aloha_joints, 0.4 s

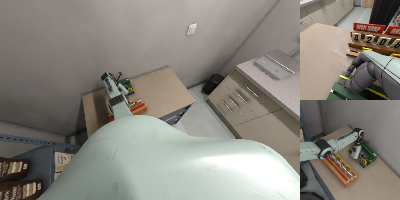R joints -12 45 36 -24 -98 -164, 700 -4 66, 44 -42 -79, -90 -19 -39, 2, tips 24 30 149, 27 60 147, 7 43 87, -12 40 81. Torso joints 786. Camera 93 -21 889, 46 -15 -87, -31 -95 0
[-0.209, 0.783, 0.624, -0.422, -1.705, -2.866, 0.02, 0.024, 0.030, 0.149, 0.027, 0.060, 0.147, 0.007, 0.043, 0.087, -0.012, 0.040, 0.081, 0.786]

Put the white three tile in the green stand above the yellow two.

[-0.211, 0.807, 0.659, -0.368, -1.798, -2.731, 0.02, 0.024, 0.030, 0.149, 0.027, 0.060, 0.147, 0.007, 0.043, 0.087, -0.012, 0.040, 0.081, 0.786]
